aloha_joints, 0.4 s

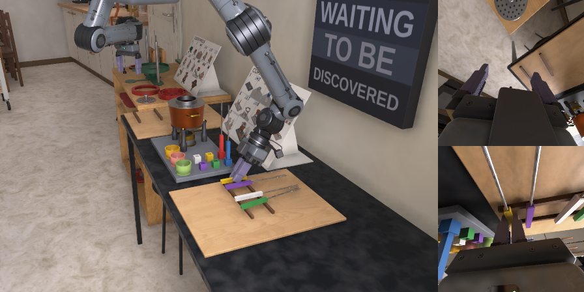R joints -1 59 -48 76 -71 -16 -78, 86 -453 30, -53 11 -84, -20 -98 0, 10. L joints -35 -11 32 130 64 -101 -66, 100 430 196, 0 0 -100, 50 -87 0, 94. Torso joints 583. Base. Camera -572 -1331 633, 51 76 -41, 83 -56 1
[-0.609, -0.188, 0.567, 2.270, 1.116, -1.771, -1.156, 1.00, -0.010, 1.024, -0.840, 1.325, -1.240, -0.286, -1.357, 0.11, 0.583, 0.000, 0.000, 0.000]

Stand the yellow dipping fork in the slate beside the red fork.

[-0.609, -0.188, 0.568, 2.270, 1.116, -1.771, -1.158, 1.00, -0.257, 1.246, -0.775, 1.736, -0.946, -0.337, -1.201, 0.06, 0.583, 0.000, 0.000, 0.000]
